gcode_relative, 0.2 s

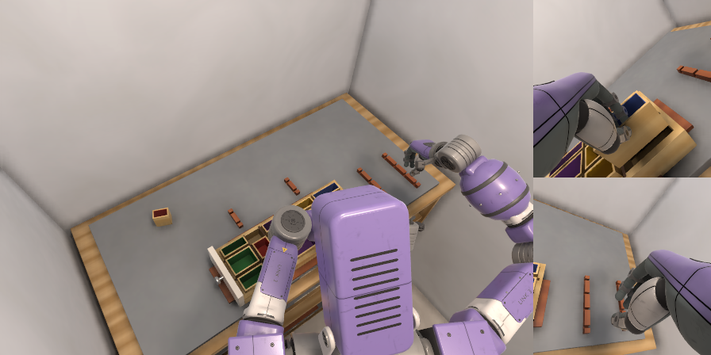R 572 -299 265, 0 0 -100, 100 0 0, 16, tips 14 34 124, 21 67 125, 4 62 125, -10 40 66. L 505 -151 135, 27 15 -95, -91 -27 -30, 0, tips 17 -45 121, 22 -59 125, 4 -56 123, -10 -40 66. Base. Camera -24 179 1104, 58 -5 -81, -8 -100 0

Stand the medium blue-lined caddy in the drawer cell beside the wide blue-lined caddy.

T1 G91 G1 X0.0 Y0.0 Z0.0 A0.0 B0.0 C0.0 S15.8
T2 G91 G1 X-0.6 Y0.1 Z-5.4 A0.6 B-0.5 C0.1 S0.0
